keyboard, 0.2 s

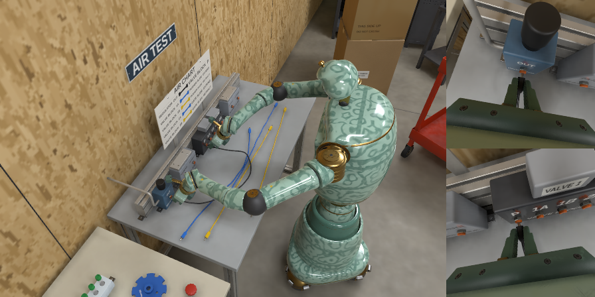R -129 1294 1272, -49 84 24, 43 -1 90, 13. L -276 1294 955, -48 85 22, 42 0 91, 13. Base. Camera 1358, -4 72 69, 100 6 0

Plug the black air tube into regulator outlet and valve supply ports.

R> a1 w1 x13 L> a2 w1 x13
